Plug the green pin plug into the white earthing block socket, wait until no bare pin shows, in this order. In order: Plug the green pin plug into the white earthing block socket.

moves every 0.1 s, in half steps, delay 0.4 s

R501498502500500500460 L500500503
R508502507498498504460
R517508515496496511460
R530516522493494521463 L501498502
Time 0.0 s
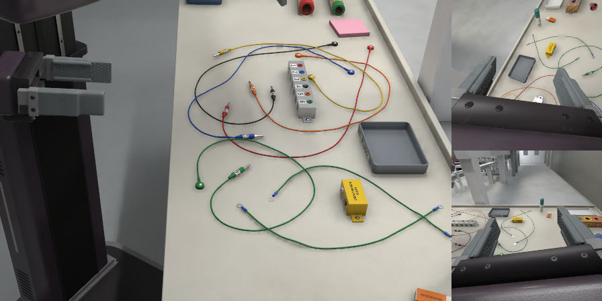C537 R465605418600507506507483402094e397539388 L538602495553549431416543467094e519507536

R543524530489492529500
R551528536487492533500
R554528539487490535500
R551528539487490535500e636464515
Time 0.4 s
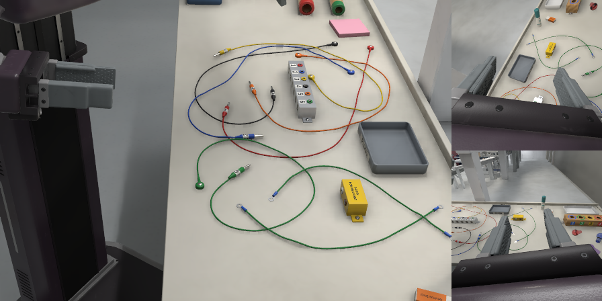C537 R467606420599513508510482402039e399538387 L537602495553549431416543467094e519507536

R548530539487490535500
R548530539489490534500
R548530539489490534500
R547532537489490534500
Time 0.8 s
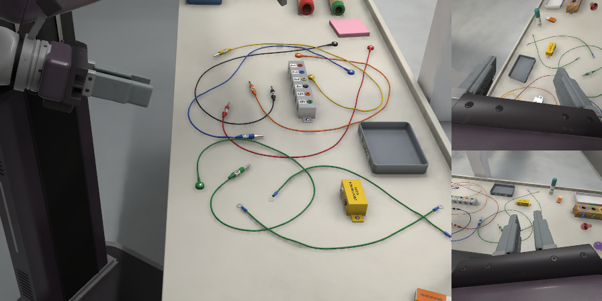C537 R477612427592536513522478405024e419533386 L538602495553549431416543467094e519507536

R545534536487490533500
R544536537486490534500
R541536536486490534500
R540538535489490534500
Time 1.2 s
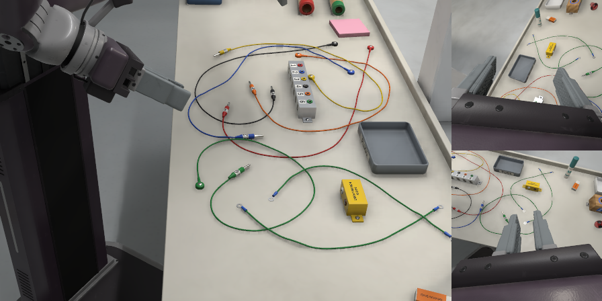C537 R487619434579559516535477409024e451526395 L538602495553549431416543467094e518507536

R539540533489490534500
R535542531489490534500
R532544531487490535500
R528548529487490535500
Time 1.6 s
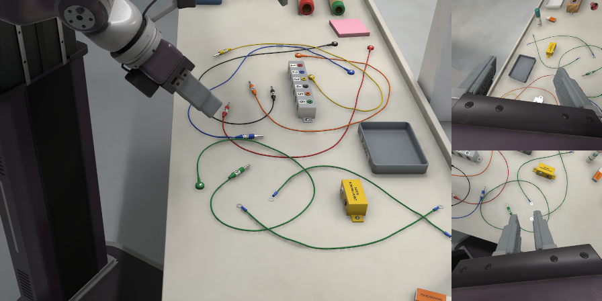C537 R496628441561578515547479414024e476519417 L538602495553549431416543467094e518507536

R525552526487488535500
R519554521489488534500
R512558516487490533500
R506556511488490530500
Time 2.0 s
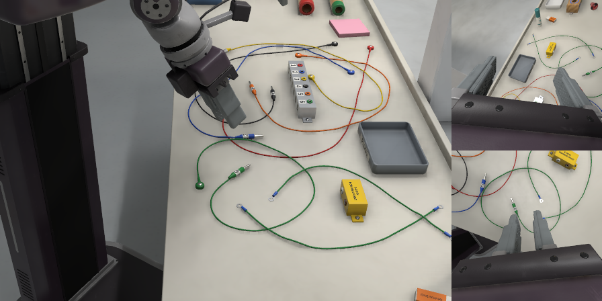C537 R503637447539591511558485420024e487516437 L538602495553549431416543467094e518507536

R502550506491492527500
R500538503492494522500
R497528500494496515500
R496514501496496508500
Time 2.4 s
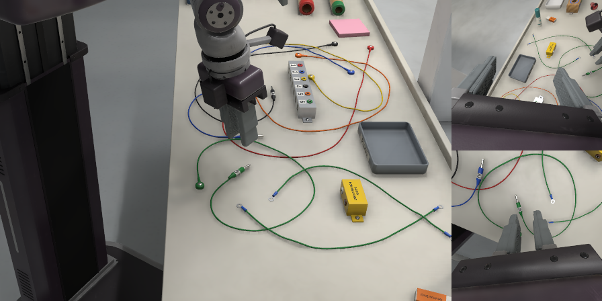C537 R507650451515599505567494426024e494523448 L538602495553549431416543467094e518507536

R497504500
hold
hold
hold
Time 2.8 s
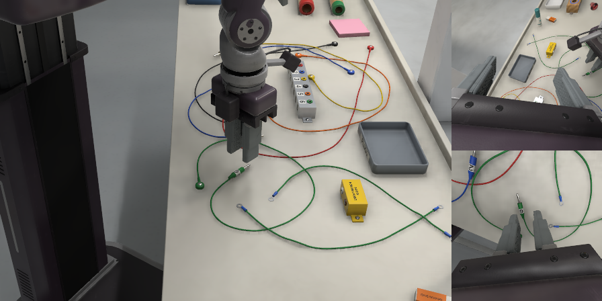C537 R507657451500600500570500429024e498531453 L538602495552549431416543467094e518507536

R497500500
R494502499
R490512500
R484524499
R482536499
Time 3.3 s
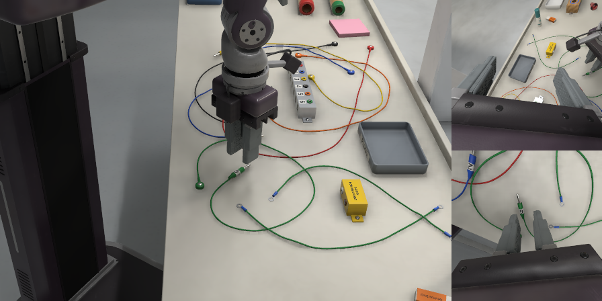C537 R507657451500600500571500430024e498532453 L538602495552549431416543467094e518507536

R482542499
R487534500
R494522499
R497514500
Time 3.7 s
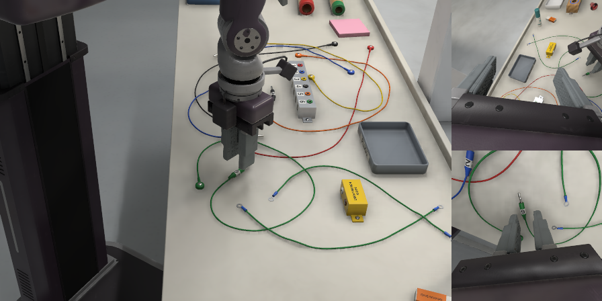C537 R506661451500600500571500430024e498534453 L538602495552549431416543467094e518507536

R497508500
hold
R498500501
hold
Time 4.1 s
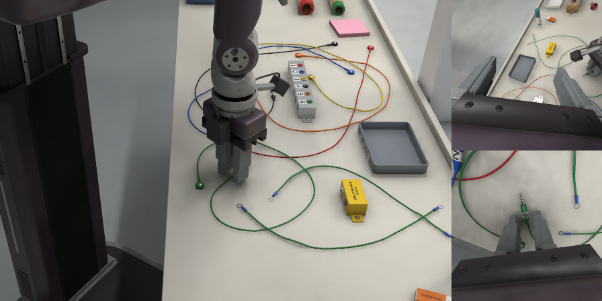C537 R504668451500600500571500430024e497541453 L538602495552549431416543467094e518507536

hold
hold
hold
R496498498
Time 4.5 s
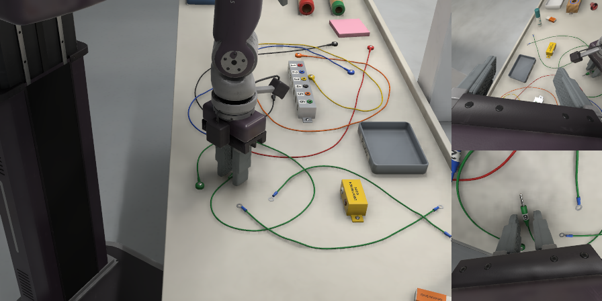C537 R504669452500600500571500430024e497543453 L538602495552549431416543467094e518507536

R495496497
hold
hold
R498500501500500500476
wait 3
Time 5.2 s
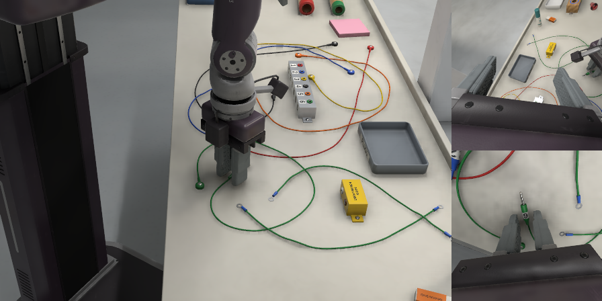C537 R503669451500600500571500430024e497543452 L538602495552549431416543467094e518507536

hold
R499492498
R502484496500504500500
R511478491500514500500
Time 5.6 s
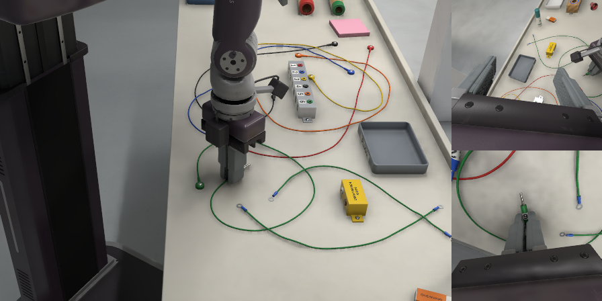C537 R504669452500600500571500430008e497543453 L538602495552549431416543467094e518507536

R523474484500526500500
R536476477502532499500
R542484475500536500500
R543492477500536500500
R544496478500536500500
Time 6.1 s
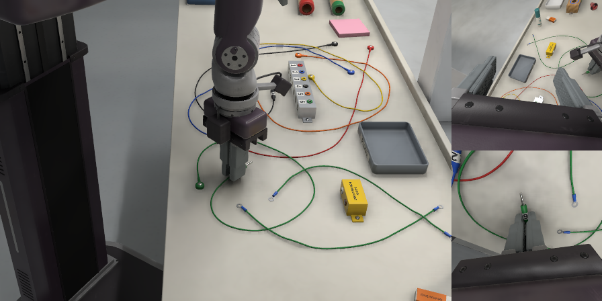C537 R505666451500600500568500427008e497540452 L538602495552549431416543467094e518507536

R545498480502536499500
R548502480500536497500
R546506482499536498500
R546508484500536500500
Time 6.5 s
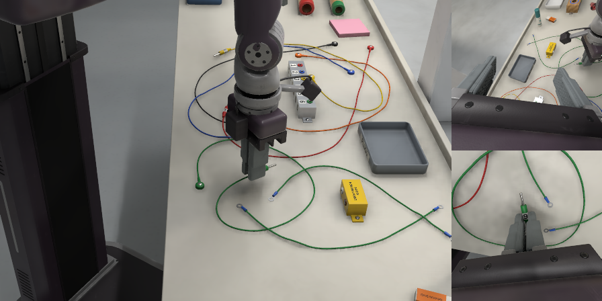C537 R513663446500600500548500412008e498539449 L538602495552549431416543467094e518507536

R543508490502532499500
R533508494500526497500
R528506496499516498500
R524502499
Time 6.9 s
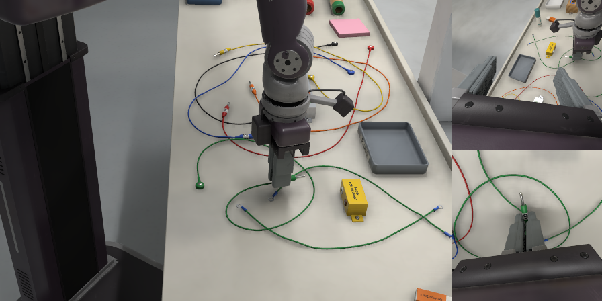C537 R523664442499600500523500403008e499542447 L538602495552549431416543467094e518507536

R516500501500502500500
hold
hold
hold
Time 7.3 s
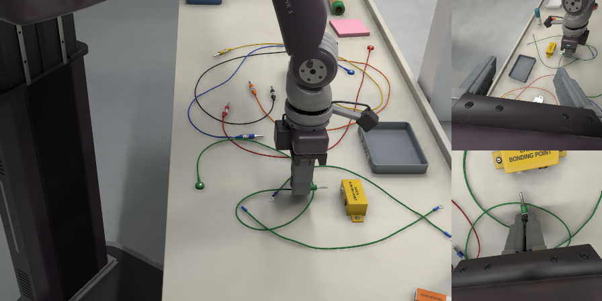C537 R531666440500600500505500400008e500547446 L538602495552549431416543467094e518507536

R500500497
R505500496
R508500497
R506500498
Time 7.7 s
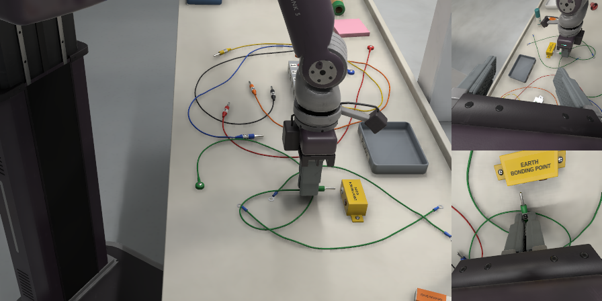C537 R534666441500600500504500400008e501549447 L538602495552549431416543467094e518507536

R506500498
R507498499
R510498500
R511498501
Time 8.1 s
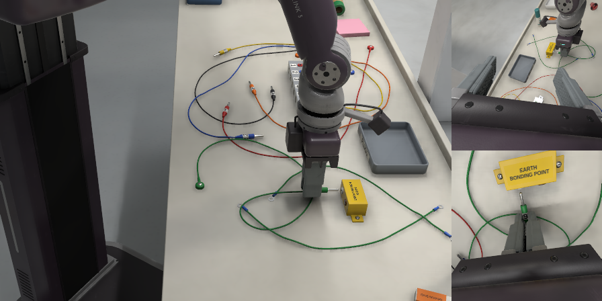C537 R535667440499600500504500400008e501550446 L538602495552549431416543467094e518507536

R516498501
R518498501
R523498500
R521498501500500497500
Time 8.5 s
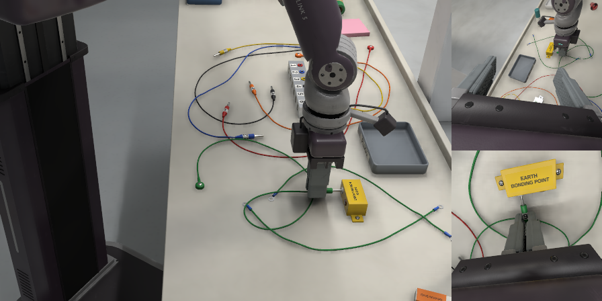C537 R537667440499600500504500400008e501551446 L538602495552549431416543467094e518507536

R524496502
R527496499
R528496501
L503500500
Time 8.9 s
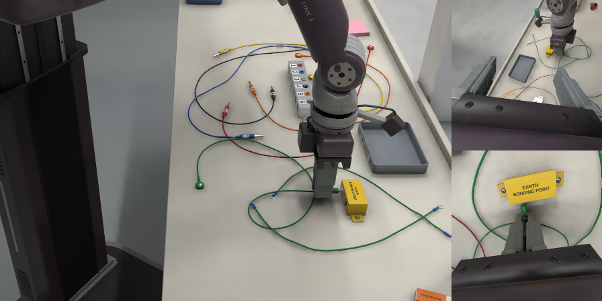C537 R540667440498600500503500400008e501553447 L538602495553549431416543467094e518507536

hold
hold
hold
R513496500
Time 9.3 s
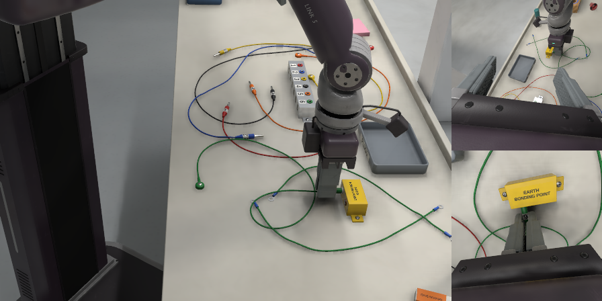C537 R541667440497600500503500400008e502555447 L537602495553549431416543467094e518507536

R507496499
R502496499
R497496500
hold
hold
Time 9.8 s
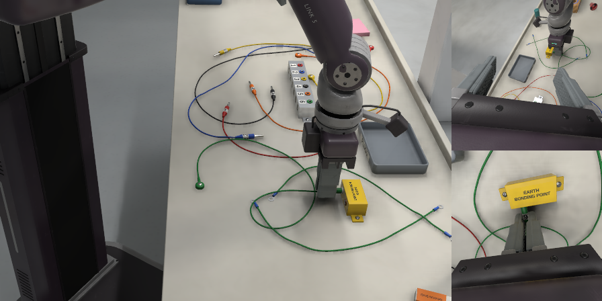C537 R541667440498600500503500400008e502555447 L538602495553549431416543467094e518507536

hold
R498496501499500498528
hold
hold
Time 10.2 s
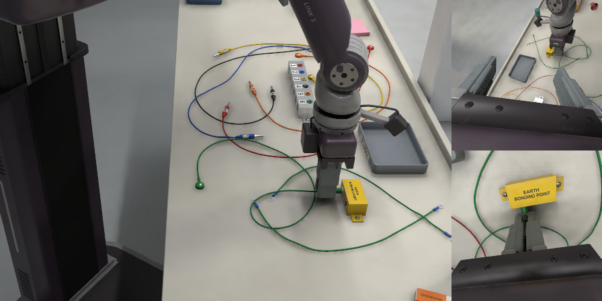C537 R541667440499600500503500400008e502553447 L538602495552549431416543467094e518507536

R496500498
R496494498
R492484499
R484460499
R473434498
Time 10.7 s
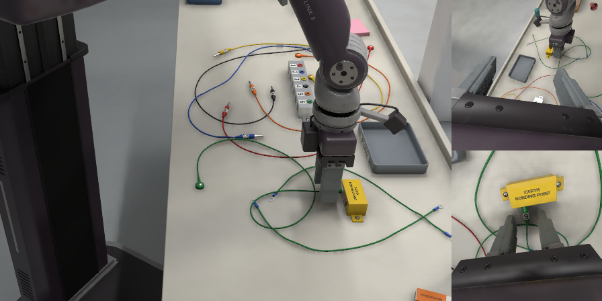C537 R541666440500600500503500400036e502553447 L538602495552549430416543467094e518507536

R468416497
R463410498501500502500
R466420499
R472440499
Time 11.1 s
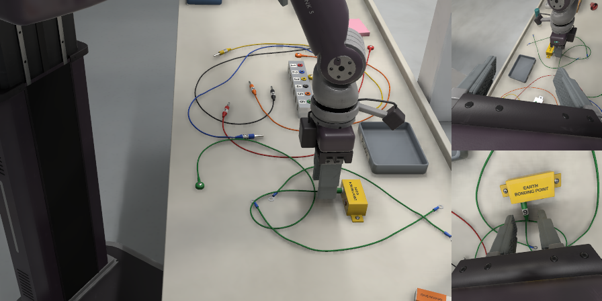C537 R539663440500600500503500400036e501548447 L538602495552549431416543467094e518507536

R482464499
hold
R497494500
hold
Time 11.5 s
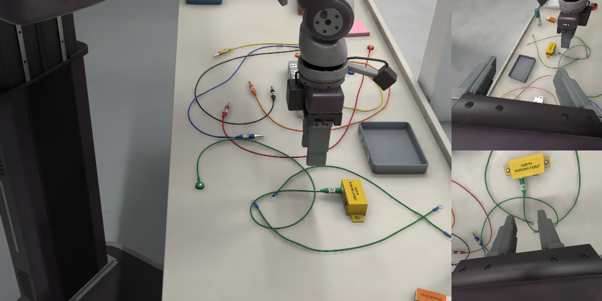C537 R533646440501600500503500400036e496530446 L538602495552549430416543467094e518507536

hold
hold
hold
R496498501
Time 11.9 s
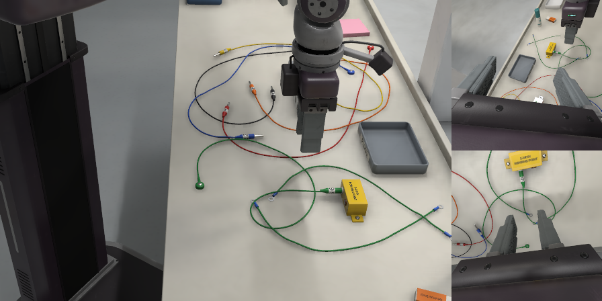C537 R531642440500600500503500400036e495526446 L538602495552549431416543467094e518507536

hold
hold
hold
hold
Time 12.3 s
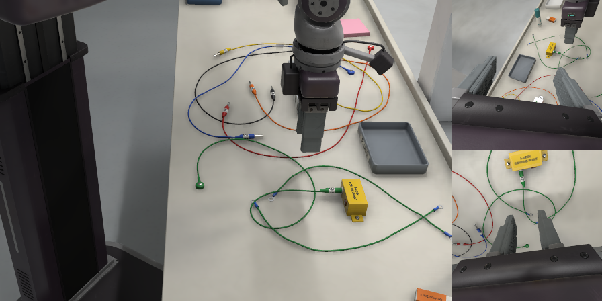C537 R531641440500600500503500400036e495526447 L538602495552549431416543467094e518507536

hold
hold
hold
hold
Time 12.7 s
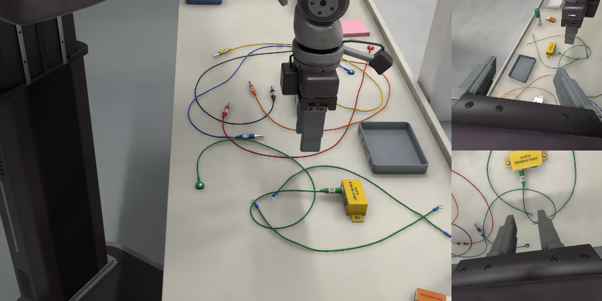C537 R531641440500600500503500400036e495526447 L538602495552549431416543467094e518507536

hold
hold
hold
hold
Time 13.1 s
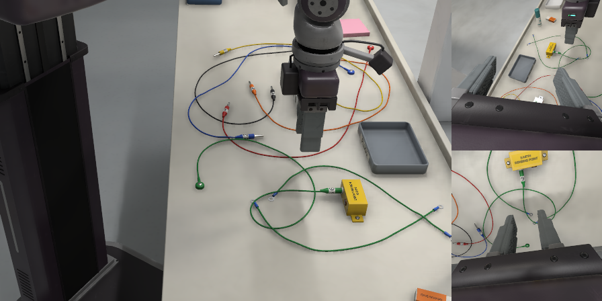C537 R531641440500600500503500400036e495526447 L538602495552549431416543467094e518507536

hold
hold
hold
hold
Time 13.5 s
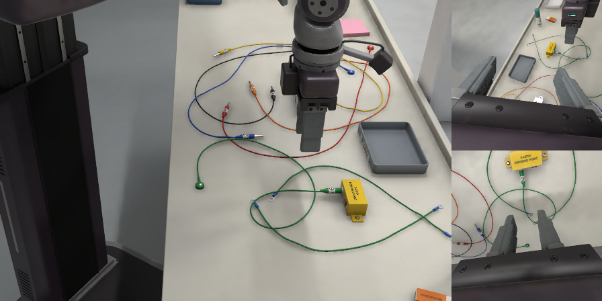C537 R531641440500600500503500400036e495526447 L538602495552549431416543467094e518507536

hold
hold
hold
hold
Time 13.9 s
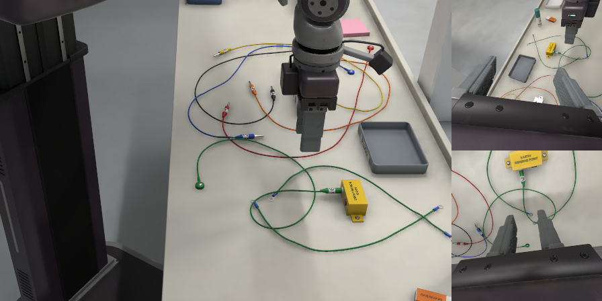C537 R531641440500600500503500400036e495526447 L538602495552549431416543467094e518507536

done
